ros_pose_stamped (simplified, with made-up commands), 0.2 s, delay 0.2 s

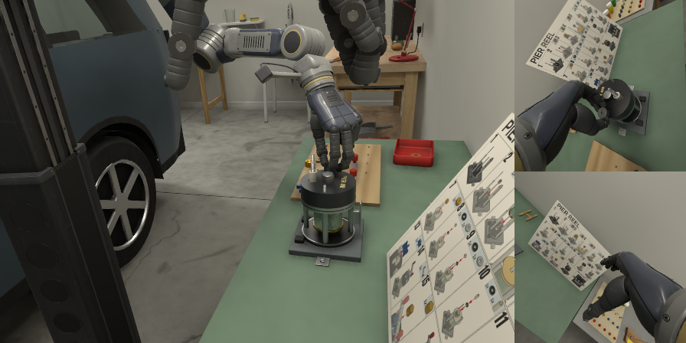R 369 -393 1248, 0 0 -100, 100 0 0, 96, tips 15 -12 123, 21 106 124, 4 106 125, -13 107 122, -28 104 102. L 448 21 993, 0 0 -100, -48 88 0, 18, tips 15 -29 124, 23 -61 125, 6 -63 125, -10 -42 56, -22 -42 51. Base. Camera 387 -644 1288, -11 90 -42, 99 8 -8
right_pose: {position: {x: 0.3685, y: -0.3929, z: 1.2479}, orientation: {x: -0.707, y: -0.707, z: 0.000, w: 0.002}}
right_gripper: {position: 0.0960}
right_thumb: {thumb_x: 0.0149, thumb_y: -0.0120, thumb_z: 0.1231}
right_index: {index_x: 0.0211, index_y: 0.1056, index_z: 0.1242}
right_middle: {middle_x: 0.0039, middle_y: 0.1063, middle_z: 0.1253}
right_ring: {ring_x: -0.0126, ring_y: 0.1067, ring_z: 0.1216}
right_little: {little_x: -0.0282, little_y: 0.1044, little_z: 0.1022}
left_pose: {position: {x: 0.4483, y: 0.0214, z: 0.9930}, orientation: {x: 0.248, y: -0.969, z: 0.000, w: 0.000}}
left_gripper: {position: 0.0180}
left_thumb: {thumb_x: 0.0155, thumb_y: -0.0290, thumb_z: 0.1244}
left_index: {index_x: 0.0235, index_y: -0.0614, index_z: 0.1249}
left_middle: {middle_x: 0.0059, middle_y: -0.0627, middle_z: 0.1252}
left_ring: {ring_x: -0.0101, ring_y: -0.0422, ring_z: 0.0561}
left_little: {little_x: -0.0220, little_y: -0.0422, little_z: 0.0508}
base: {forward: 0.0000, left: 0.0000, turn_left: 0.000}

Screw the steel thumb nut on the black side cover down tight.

right_pose: {position: {x: 0.3686, y: -0.3927, z: 1.2479}, orientation: {x: -0.707, y: -0.707, z: 0.000, w: 0.002}}
left_pose: {position: {x: 0.4498, y: 0.0217, z: 0.9927}, orientation: {x: 0.543, y: -0.840, z: -0.001, w: 0.001}}
left_gripper: {position: 0.0251}
left_thumb: {thumb_x: 0.0159, thumb_y: -0.0265, thumb_z: 0.1244}
left_index: {index_x: 0.0236, index_y: -0.0657, index_z: 0.1249}
left_middle: {middle_x: 0.0059, middle_y: -0.0668, middle_z: 0.1252}
left_ring: {ring_x: -0.0106, ring_y: -0.0417, ring_z: 0.0566}
left_little: {little_x: -0.0214, little_y: -0.0413, little_z: 0.0514}
